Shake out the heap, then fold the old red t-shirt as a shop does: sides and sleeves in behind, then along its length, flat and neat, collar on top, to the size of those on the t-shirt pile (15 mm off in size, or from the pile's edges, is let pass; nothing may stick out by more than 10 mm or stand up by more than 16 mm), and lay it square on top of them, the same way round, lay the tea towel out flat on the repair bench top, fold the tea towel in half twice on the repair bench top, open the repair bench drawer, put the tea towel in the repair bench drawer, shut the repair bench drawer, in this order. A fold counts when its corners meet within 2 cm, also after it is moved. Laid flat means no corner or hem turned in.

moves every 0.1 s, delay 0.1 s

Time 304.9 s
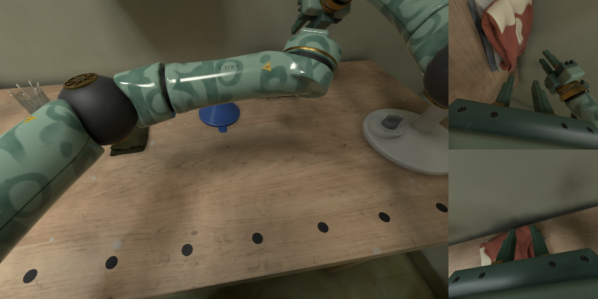C550 R550553410480573565598514514028e571528303 L545554364534537587513407534033e456542303 E500550

R499499500 L500499500
hold
hold
B499500500
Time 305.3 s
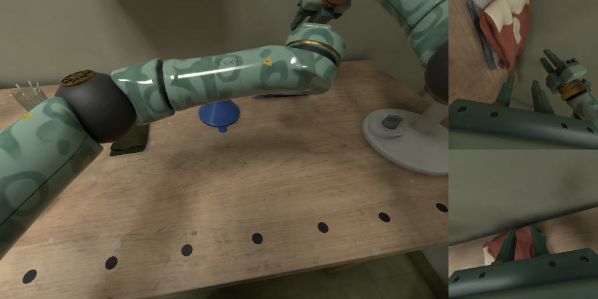C550 R550551409481573565598513514028e570527303 L545553364534537587513407535033e456542303 E500550

B491502502
B477505504
B462509507
B452511507
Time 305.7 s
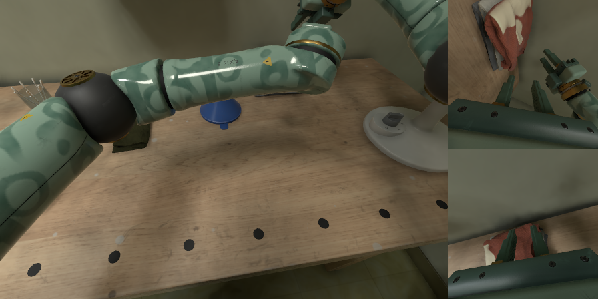C551 R550552409480574565598514514028e570527302 L545554363534537586513407535033e456541301 E500550

B451514505
R501500499 B456513504
B468508507
B483503505
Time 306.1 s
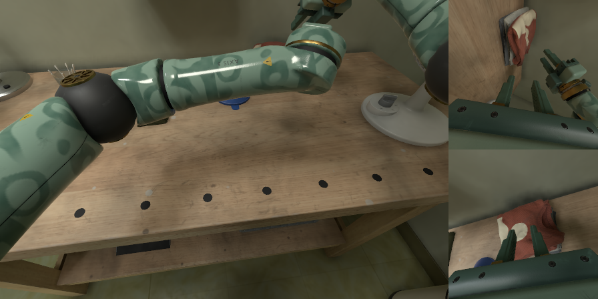C550 R550551410481573565598513514028e571527304 L546553364534537587513407534033e456542303 E500550

hold
hold
hold
hold
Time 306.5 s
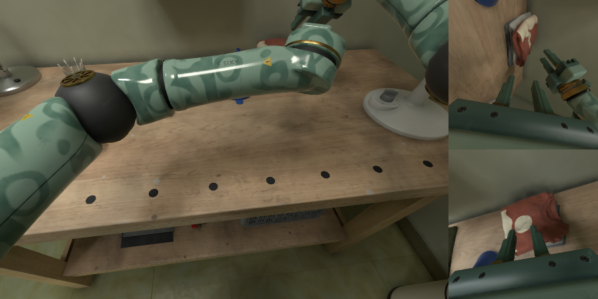C550 R550552409481573565598514514028e570527303 L545554364534537587513407535033e456542302 E500550

hold
hold
hold
hold
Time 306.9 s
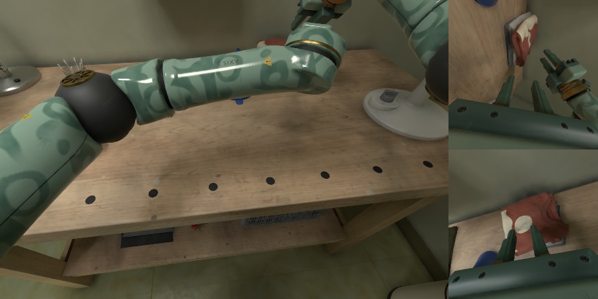C550 R550551409480573565598514514028e570527303 L545553364534537587513407535033e456542303 E500550

hold
R501499498500500500497 L491495495498499500500
R503500497501501499494 L480492491494498499500
R504500495 L469488487491498498500
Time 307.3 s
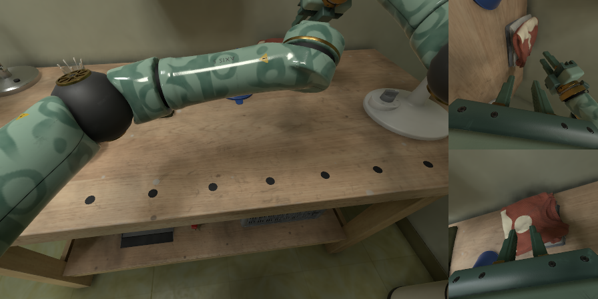C550 R550551409481573565598513514022e571527303 L543552362533539586512408537033e455541303 E500550

R505501494502502498495 L461485484489497498500
R505502493502502498500 L457485482487497499500e466490504
R506503492502501498496 L456488481487497499500e465488502
R506503493501501498500 L455491481487496499500
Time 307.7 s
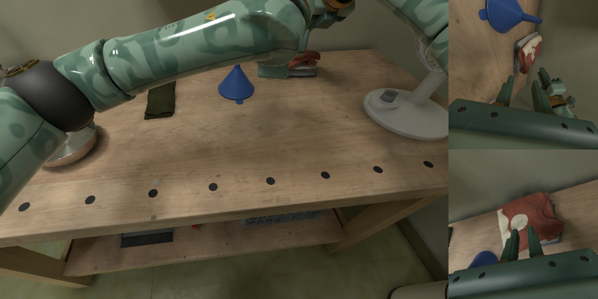C550 R552552407485572568599510512013e579529302 L526546355531552580508415552033e442539305 E500550

R505504493501501499496 L455494480486496498500
R505508492502501499500 L455497479485496498500
R506511492502500498500 L454497479485496499500
R506515492502500498500 L454497479485496499500
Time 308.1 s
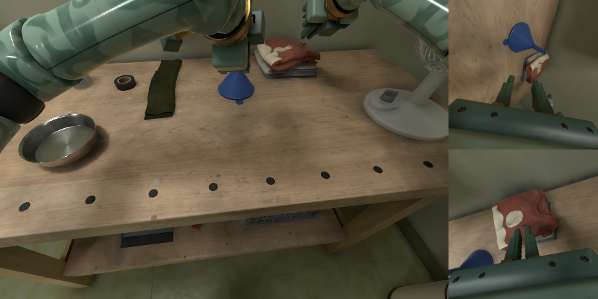C550 R555554404487571570599508510008e587531299 L509545348529564571503425567033e426535304 E500550

R505518492502500498492 L454499479485496498500
R504520492502500498500 L454500478485496498500
R504521493502500498500 L454500477484496499500
R504525494502500498500 L455501476484496499500
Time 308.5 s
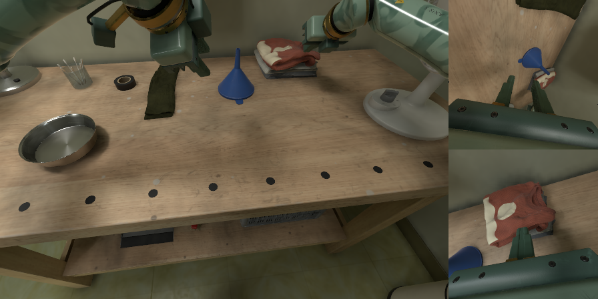C550 R557563401490569572599504510000e594536297 L487544338527579555496443582033e408531299 E500550

R504527494502500498500 L457503477485496498500
R503525495501500498500 L464504481488497498500
R502519497501500498500 L475504486491498499500
R501510499 L487502491494499500500
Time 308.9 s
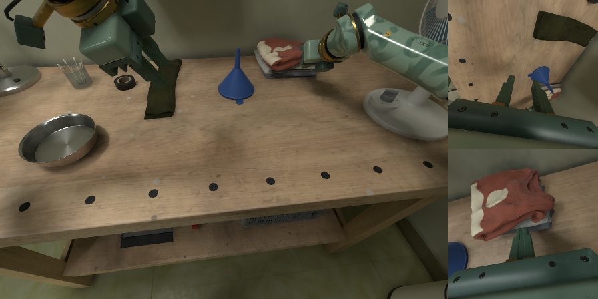C550 R559574399492567574599500510000e598542294 L470545330527587541491460591033e393528291 E500550

R501503499
hold
hold
R499500503
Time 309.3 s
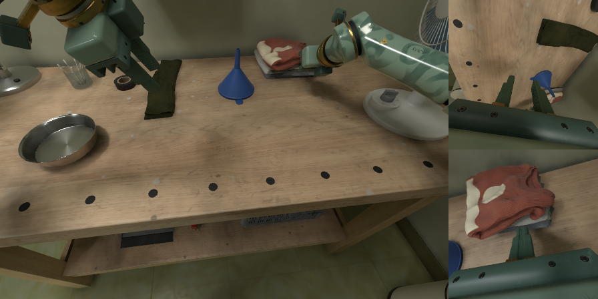C550 R559576399493567574599500510000e598543294 L468546328527589538490463593033e390528289 E500550

R499500507
R499500511
R500500514
R501500513500499500500
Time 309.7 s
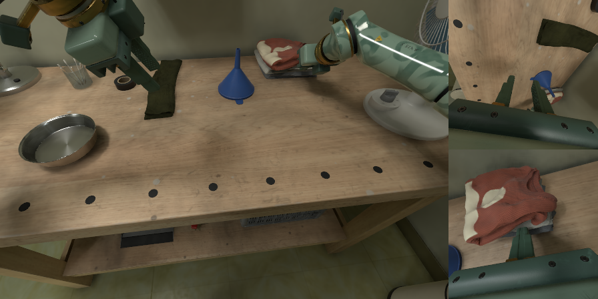C550 R558577403492567574599500510000e595544296 L468546328527589538490463593033e391528289 E500550

R501500509
R503499505501500499500
R506499502501500497500
R509499502501500495500
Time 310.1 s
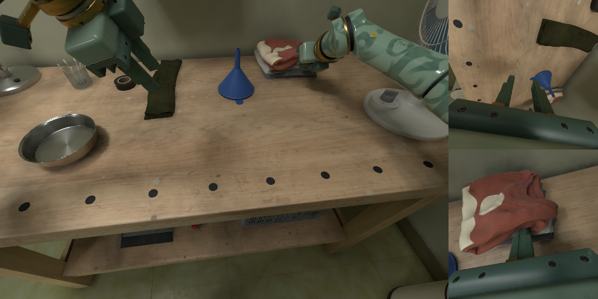C550 R559577406493567574599499511000e590544298 L468546328527589538490463593033e391528289 E500550

R511499502501500495500
R512499501500500495500
R514499501500500495500
R513499501501500494500
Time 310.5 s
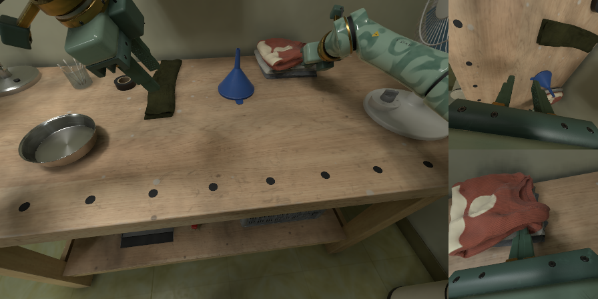C550 R564577407497567574599491511000e590543298 L468546328527589538490463593033e391528289 E500550

R512499501501500494500
R511499500501500494500
R511499500501500494500
R511499501501500493500
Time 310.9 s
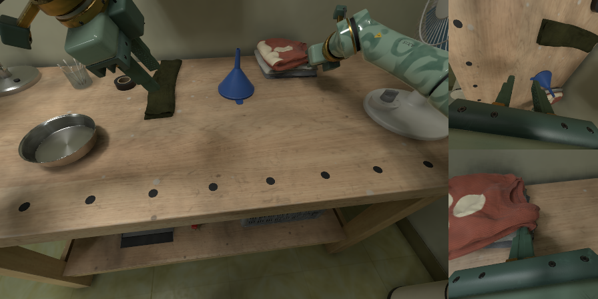C550 R570577408503566575598482511000e591542298 L468546328527589538490463593033e391528289 E500550

R511498501500500493500
R508498500500500495500
R506499500501501497500
R504500500501500498500
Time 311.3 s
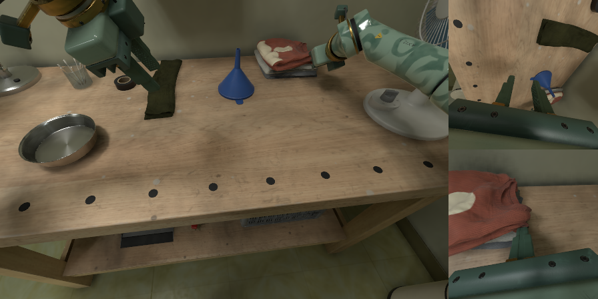C550 R574576409509565576596474511000e591542298 L468546328527589538490463593033e391528289 E500550

R501500499500500499500
hold
hold
hold
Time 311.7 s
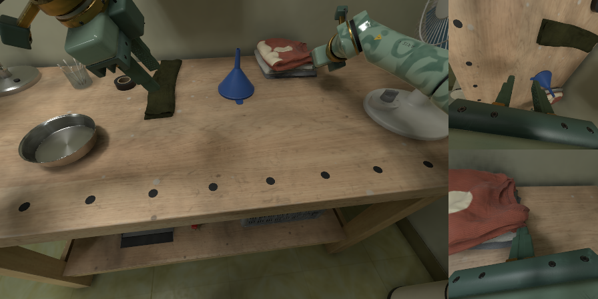C550 R574577409510564576596472511000e592542298 L468546328527589538490463593033e391528289 E500550

R499496492
R498494483500499500510
R498492480500497497506
R497492482501494494500
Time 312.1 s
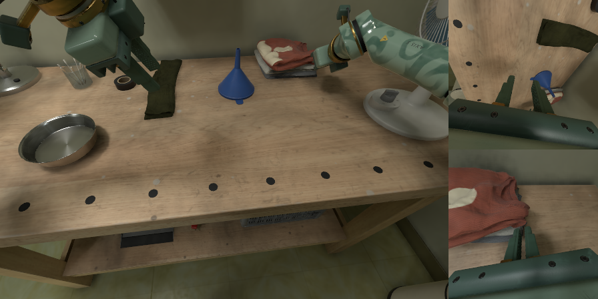C550 R574575404510564576595472511006e596541296 L468546328527589538490463593033e391528289 E500550

R496492487501491491507 L499500500
R496493491501488489511
R496494493502487488500
R496495494502487487504
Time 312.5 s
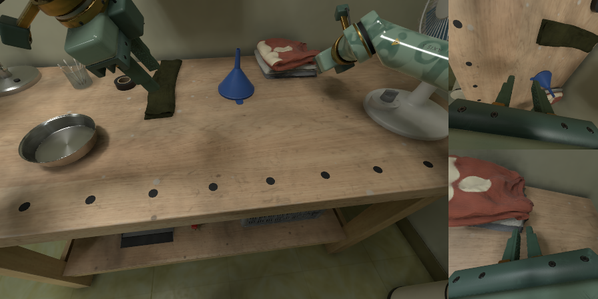C550 R572572399508561579587458524013e602539292 L468546329527589538490463593033e391528289 E500550

R496495495502487487500
R496495496502487487506
R496496496501487487500
R496497497501487488505
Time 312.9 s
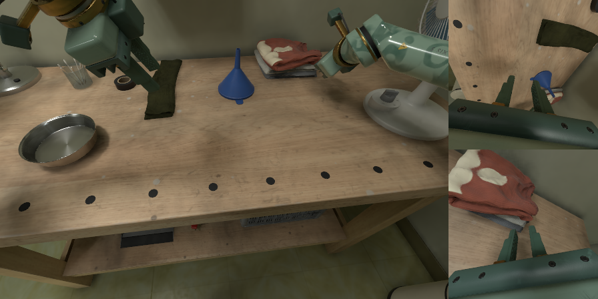C550 R570570397504557582571441538023e605537289 L468546329527589538490463593033e390528289 E500550

R496498499502487488500
R495499499502487487505
R495499500502487487500
R495499502502487487505
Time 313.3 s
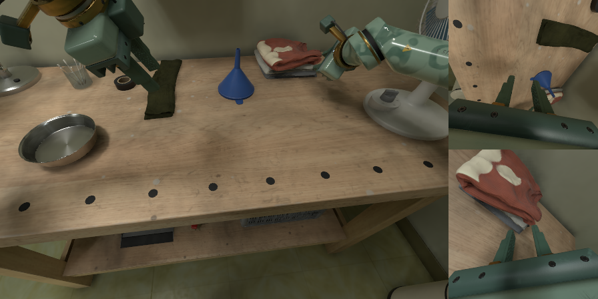C550 R568570397499555584549428548033e607536288 L468546329527589538490463593033e390528289 E500550

R496499503502487487500
R495499504502486487506
R495499505502487487500
R495499506502487488505
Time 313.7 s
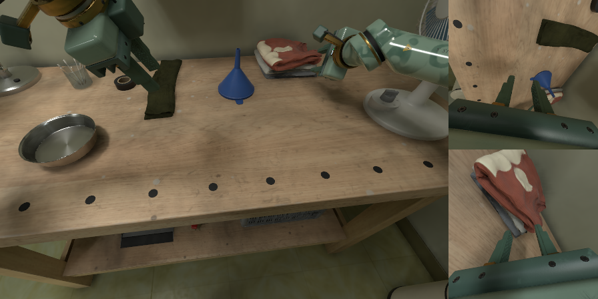C550 R567570399493553584523419553044e606535288 L468546329527589538490463593033e390528289 E500550

R494500507501487488500e493493505
R496501508501488488503
R496500507502490490500
R497500505501492492500
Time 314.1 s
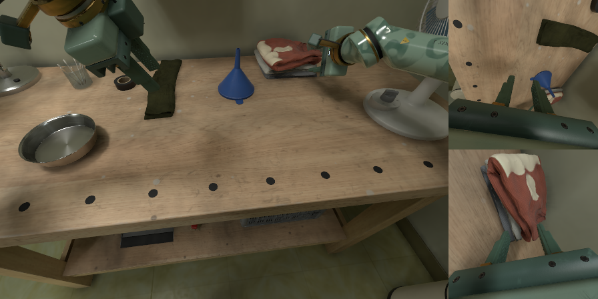C550 R564570402487553584498415553052e604533290 L468546329527589538490463593033e391528289 E500550

R499499502501496496500
hold
hold
hold
R499501502501500500500
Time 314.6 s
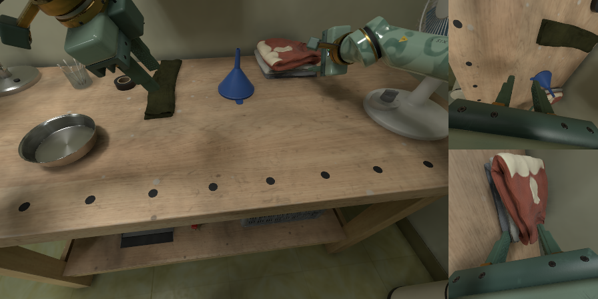C550 R564570403485553584491415552052e602533291 L468546329527589538490463593033e390528289 E500550

R499502505502500500500
R499502509504500501500
R499501511505500501500
R499501511
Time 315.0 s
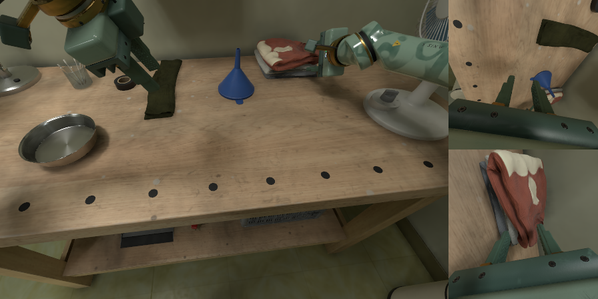C550 R563571406484549586492413548052e601535292 L468546329527589538490463593033e390528289 E500550

R499500510502500500500
R499498509
R498498508
R498499507
